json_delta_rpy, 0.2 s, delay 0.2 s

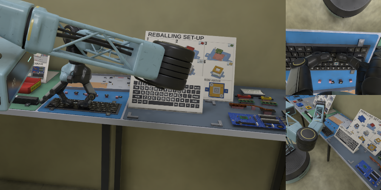R 286 440 10, -4 1 -100, -96 27 5, 16, tips 0 -21 157, 30 124 157, 0 19 160, -30 122 160. Camera 330 -729 501, 18 92 -35, 98 -17 6

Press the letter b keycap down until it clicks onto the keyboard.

{"arm": {"position": {"x": 0.5, "y": -0.3, "z": -1.9}, "grip": 0.11, "thumb": {"thumb_x": 0.0, "thumb_y": -0.2, "thumb_z": 1.0}}}
